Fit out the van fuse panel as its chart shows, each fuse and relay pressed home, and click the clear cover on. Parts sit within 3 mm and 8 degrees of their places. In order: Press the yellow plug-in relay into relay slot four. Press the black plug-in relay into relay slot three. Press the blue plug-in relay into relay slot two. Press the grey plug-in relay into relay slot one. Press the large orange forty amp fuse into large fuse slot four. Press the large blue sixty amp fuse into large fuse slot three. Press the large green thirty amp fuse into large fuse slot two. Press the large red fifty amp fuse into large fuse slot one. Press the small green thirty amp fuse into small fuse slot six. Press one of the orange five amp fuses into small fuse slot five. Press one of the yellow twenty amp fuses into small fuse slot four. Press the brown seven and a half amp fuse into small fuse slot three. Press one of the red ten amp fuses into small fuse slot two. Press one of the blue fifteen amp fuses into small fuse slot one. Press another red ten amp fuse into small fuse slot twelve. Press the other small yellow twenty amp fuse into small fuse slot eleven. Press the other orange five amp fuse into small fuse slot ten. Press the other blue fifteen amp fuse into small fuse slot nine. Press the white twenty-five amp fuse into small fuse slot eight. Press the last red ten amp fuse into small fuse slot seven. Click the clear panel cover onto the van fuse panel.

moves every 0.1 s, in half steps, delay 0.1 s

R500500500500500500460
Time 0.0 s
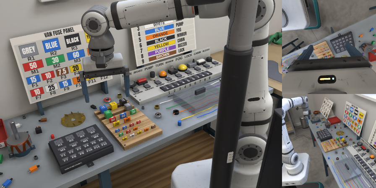C530 R468605429499600501402499481110e560540415

R499500515500498500460
R495502537498496499460
R493506568498494499500
R487512595498494499460
R485516612500492500460
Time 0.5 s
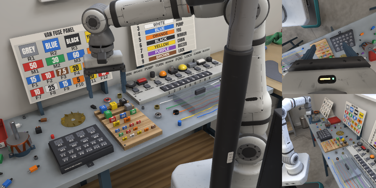C530 R467606441500600499403500477082e556540417

R485518618500490500460
R487520619502490501467
R487522619502490501500
R485526618502490501500
R486532616500490500500
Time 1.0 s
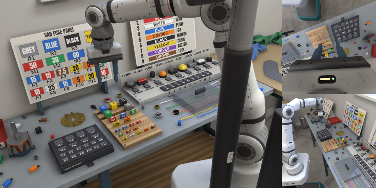C530 R464611470500600499405499469040e545543427

R487536614500490500500
R487540614502490501500
R485544612502490501500
R487550608502490501500
R489558602502490501500
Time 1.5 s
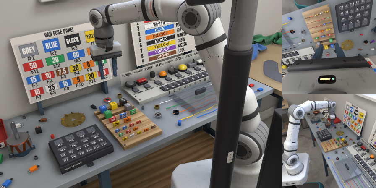C530 R461621498500600499408500461040e533551443

R488566598502490501500
R489576590502490501500
R491586579500490500500
R494588559500492500500
R497586539502492501500
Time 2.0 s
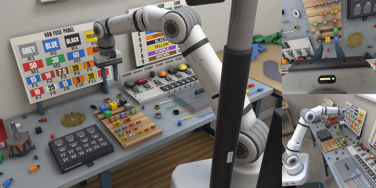C530 R459641520500600499412500453040e524563458

R497570520502494501500
R499548508502496501500
R499526502
R501510498
hold
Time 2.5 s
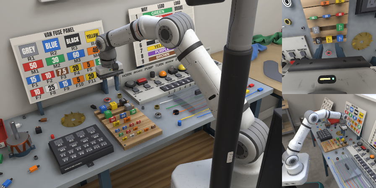C530 R459652522500600500413500450040e522566461

hold
R500502500
R499516502500498500500
R498534506
R496556505
R497570503500498500500
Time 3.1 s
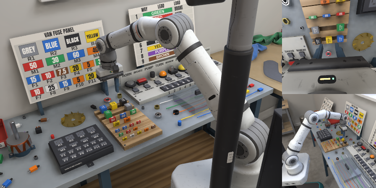C530 R458656523500600500414500449040e520569463

R500572500
R500562500
R502544501
R500530500
R500514500
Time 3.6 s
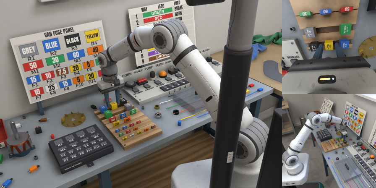C530 R458671523500600500414500449040e518573466

hold
hold
R501498498500500500460
hold
hold
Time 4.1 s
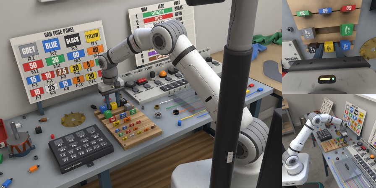C530 R458673523500600500414500449029e517573466

R500500500
hold
hold
R500490500
R500474500500504500500
R499458497500514500500
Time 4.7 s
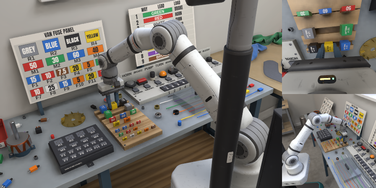C530 R458671523500600500414500449027e518573465

R496450492500526500500
R495450485501534498500
R491452478501538498500
R488458468500538500500
R486464463500538500500
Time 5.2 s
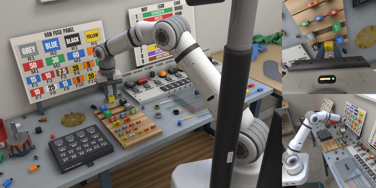C530 R456659519500600500403500475027e520568461

R485470459500538500500
R482474455498538499500
R481478453498538499500
R483482453500538500500
R481486451500538500500
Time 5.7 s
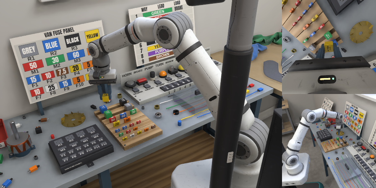C530 R452653508500600500400500508027e520564454

R481488451500540500500
R481490451500540500500
R481494451500538500500
R481496451500538500500
R480498450500538500500
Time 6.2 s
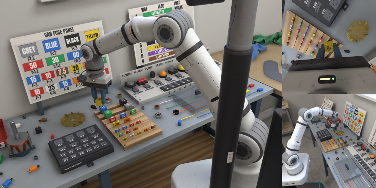C530 R447651496500600500409500541027e519561448

R480502450500538500500
R482504449500538500500
R481508451500538500500
R481510451500538500500
R483518453498538499500
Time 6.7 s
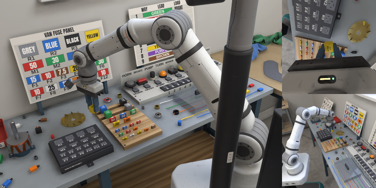C530 R442652484500600500427500569027e517560443

R484524456498540499500
R488528468500534500500
R492528480500526500500
R498522493500516500500
hold
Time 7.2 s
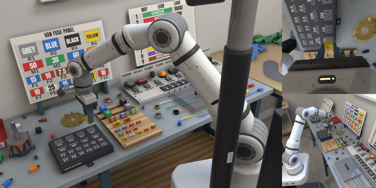C530 R439659477500600499448500585027e514562441

R500502500
hold
hold
R500512500
R498524499
R498528499
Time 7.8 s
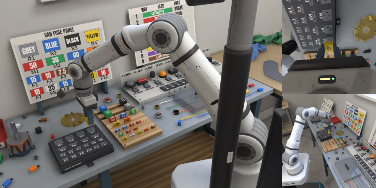C530 R439661477500600500448500585027e513562441

R497522501
R500518500
R500518500
R500522500
R503528499501500498500
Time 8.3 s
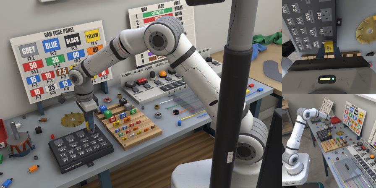C530 R438666477500600500448500585027e512564442

R503534499
R503538499
R502540501
hold
R502516501
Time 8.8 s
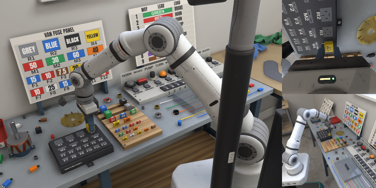C530 R438668477499600501448499585027e511565442

R502502501
R502500501
hold
hold
R502500501501500498513
hold
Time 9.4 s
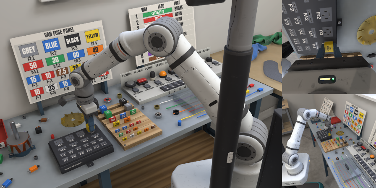C530 R438668477499600500448499585027e511564442

hold
hold
R499488497
R499470497
R502456505498492499500
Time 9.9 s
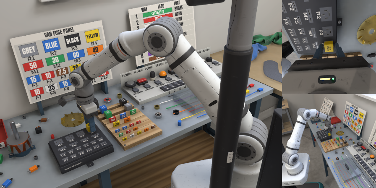C530 R438666477500600501448500585040e512564441

R510452519498478499500
R516458531500468500500
R523468542500462500500
R526478547500460500500
R529486551500460500500
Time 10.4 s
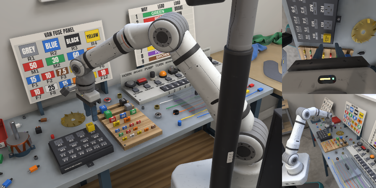C530 R442656483500600500430500571040e517561443

R529488551500462500500
R530490551500462500500
R528494553499460502500
R528496553500460500500
R528498553500460500500
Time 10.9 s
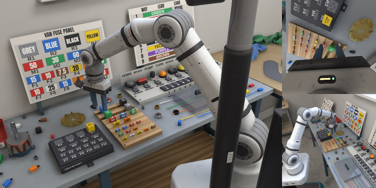C530 R449654496500600500410500543040e520561449

R528500553500462500500
R530502553500462500500
R530504553500462500500
R528504553500460500500
R528506553500460500500
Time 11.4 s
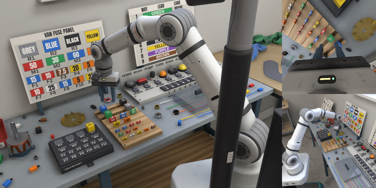C530 R457655509500600500401500511040e523562455

R529508551500460500500
R530512551500462500500
R529514551500462500500
R527518550500460500500
R526524546500460500500
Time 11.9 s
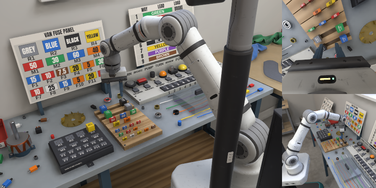C530 R464657522500600500403500477040e524565462

R525532543500460500500
R519532535502466501500
R512532521502474501500
R504522508500484500500
R502510501500492500500
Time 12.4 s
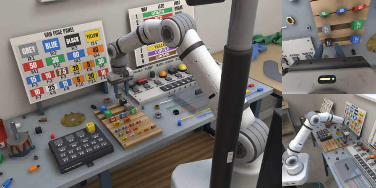C530 R469665530500600500413500450040e524569467

R500502500
hold
hold
R498518499
R501534498
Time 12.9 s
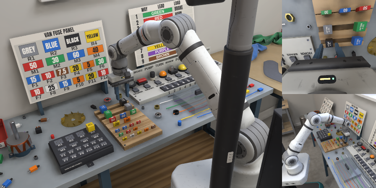C530 R469666530500600500414500448040e524569467

R501540498
R500530500
hold
R501506498
hold
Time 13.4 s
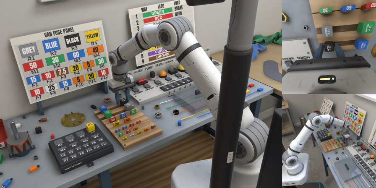C530 R469673530500600500414500448040e523571469

R500500500499500502460
hold
R500498500500500500500
hold
hold
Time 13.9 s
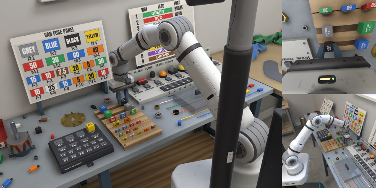C530 R469673530500600500414500448027e523571469

R500500500
R500490500500502500500
R500470500500506500500
R497446497500514500500
R493428489500526500500
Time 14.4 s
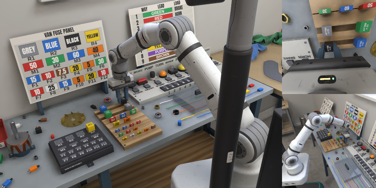C530 R469667530500600500412500452027e524570467

R485424478500536500500
R478428467500538500500
R471438458500538500500
R467446450500540500500
R463456442498540499500
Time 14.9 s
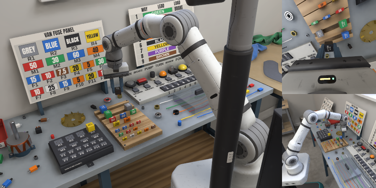C530 R463651521500600500401500483027e525563459

R461462437498540499500
R457470436501538498500
R456476433501538498500
R457484431500538500500
R457490431499540502500
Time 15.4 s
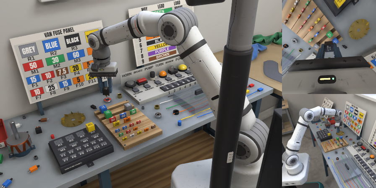C530 R452644505501600500401500517027e522560451

R455496431500540500500
R455500431500540500500
R455506431500540500500
R456512433500540500500
R458518434500538500500
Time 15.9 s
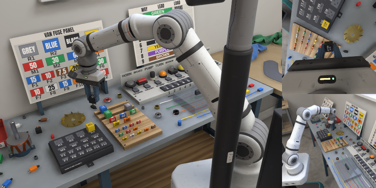C530 R441644488500600500413500549027e518561444

R458526434500538500500
R461534437500540500500
R463544442500540500500
R470554453500538500500
R477562464500536500500
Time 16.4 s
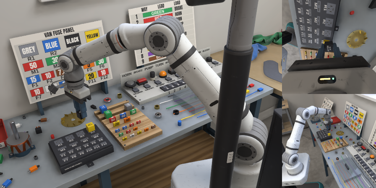C530 R431654474500600500434500575027e510564439

R485556476499530502500
R493544489499522502500
R499524497500512500500
R500512500
hold
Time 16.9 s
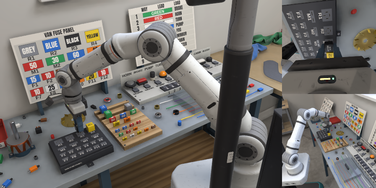C530 R429663471500600500448500585027e507567439

hold
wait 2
R502502501
R502504501
R502510501
R500514500
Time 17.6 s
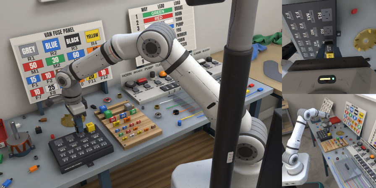C530 R429664471500600500448500585027e506568439

R500522500
R500526500
R501532498
R501536498
R501538498
